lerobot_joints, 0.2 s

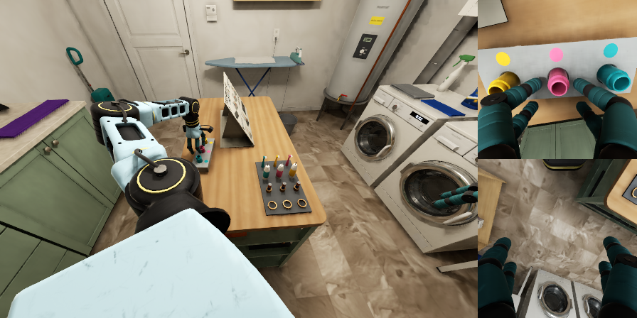R joints 108 12 -97 57 -73 97 135, 565 -71 287, 0 0 -100, 0 100 0, 112, tips 19 -66 131, 19 66 131, -19 66 131, -19 -66 131. L joints 85 108 -105 73 97 -72 16, 232 697 59, -1 -1 -100, -62 -78 1, 38, tips 19 27 131, 19 -27 131, -19 -35 134, -19 35 134. Torso joints 749. Base. Head 59 45. Camera 95 72 591, 36 60 -71, 86 -52 0
{"right_j1.pos": 108.3, "right_j2.pos": 11.9, "right_j3.pos": -96.7, "right_j4.pos": 56.7, "right_j5.pos": -73.5, "right_j6.pos": 97.5, "right_j7.pos": 134.9, "right_grip.pos": 100, "right_thumb_x.pos": 18.6, "right_thumb_y.pos": -65.8, "right_thumb_z.pos": 131.2, "right_index_x.pos": 18.6, "right_index_y.pos": 65.7, "right_index_z.pos": 131.2, "right_middle_x.pos": -18.6, "right_middle_y.pos": 65.7, "right_middle_z.pos": 131.2, "right_ring_x.pos": -18.6, "right_ring_y.pos": -65.7, "right_ring_z.pos": 131.2, "left_j1.pos": 85.0, "left_j2.pos": 107.6, "left_j3.pos": -105.3, "left_j4.pos": 73.5, "left_j5.pos": 97.5, "left_j6.pos": -71.8, "left_j7.pos": 15.9, "left_grip.pos": 34, "left_thumb_x.pos": 18.6, "left_thumb_y.pos": 27.3, "left_thumb_z.pos": 131.1, "left_index_x.pos": 18.6, "left_index_y.pos": -26.8, "left_index_z.pos": 130.9, "left_middle_x.pos": -18.6, "left_middle_y.pos": -34.6, "left_middle_z.pos": 133.8, "left_ring_x.pos": -18.6, "left_ring_y.pos": 34.8, "left_ring_z.pos": 133.9, "t1.pos": 749.5, "forward.pos": 0.0, "left.pos": 0.0, "turn_left.pos": 0.0, "pan.pos": 58.8, "tilt.pos": 45.4}

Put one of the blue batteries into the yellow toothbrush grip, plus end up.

{"right_j1.pos": 108.3, "right_j2.pos": 11.9, "right_j3.pos": -96.7, "right_j4.pos": 56.7, "right_j5.pos": -73.5, "right_j6.pos": 97.5, "right_j7.pos": 134.9, "right_grip.pos": 100, "right_thumb_x.pos": 18.6, "right_thumb_y.pos": -65.8, "right_thumb_z.pos": 131.2, "right_index_x.pos": 18.6, "right_index_y.pos": 65.7, "right_index_z.pos": 131.2, "right_middle_x.pos": -18.6, "right_middle_y.pos": 65.7, "right_middle_z.pos": 131.2, "right_ring_x.pos": -18.6, "right_ring_y.pos": -65.7, "right_ring_z.pos": 131.2, "left_j1.pos": 85.0, "left_j2.pos": 108.4, "left_j3.pos": -103.5, "left_j4.pos": 74.4, "left_j5.pos": 96.7, "left_j6.pos": -73.4, "left_j7.pos": 16.3, "left_grip.pos": 34, "left_thumb_x.pos": 18.6, "left_thumb_y.pos": 27.3, "left_thumb_z.pos": 131.1, "left_index_x.pos": 18.6, "left_index_y.pos": -27.5, "left_index_z.pos": 130.8, "left_middle_x.pos": -18.6, "left_middle_y.pos": -30.6, "left_middle_z.pos": 132.8, "left_ring_x.pos": -18.6, "left_ring_y.pos": 31.7, "left_ring_z.pos": 133.1, "t1.pos": 749.5, "forward.pos": 0.0, "left.pos": 0.1, "turn_left.pos": 0.0, "pan.pos": 58.8, "tilt.pos": 45.4}
